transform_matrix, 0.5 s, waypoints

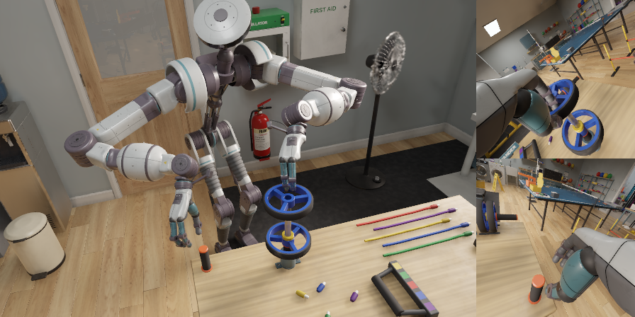R 594 -479 916, 32 6 -94, 48 -87 11, 51, tips 21 22 153, 30 94 154, 5 94 154. L 734 -158 1073, 25 -21 -95, -66 68 -32, 10, tips 21 -43 152, 28 -73 154, 5 -75 154. Base. Camera 1427 -756 1774, -72 43 -54, 55 83 -8
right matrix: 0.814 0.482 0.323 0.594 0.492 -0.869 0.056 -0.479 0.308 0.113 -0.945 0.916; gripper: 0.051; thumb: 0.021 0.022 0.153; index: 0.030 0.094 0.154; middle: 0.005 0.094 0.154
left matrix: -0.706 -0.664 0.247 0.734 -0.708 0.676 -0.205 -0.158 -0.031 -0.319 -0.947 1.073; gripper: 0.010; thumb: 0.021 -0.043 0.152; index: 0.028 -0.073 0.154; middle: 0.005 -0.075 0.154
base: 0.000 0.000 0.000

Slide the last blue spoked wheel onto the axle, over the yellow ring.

right matrix: 0.814 0.482 0.323 0.595 0.492 -0.869 0.056 -0.479 0.308 0.114 -0.945 0.916
left matrix: -0.706 -0.663 0.249 0.735 -0.708 0.675 -0.208 -0.158 -0.030 -0.323 -0.946 1.062; gripper: 0.000; thumb: 0.023 -0.073 0.140; index: 0.029 -0.050 0.144; middle: 0.006 -0.064 0.149
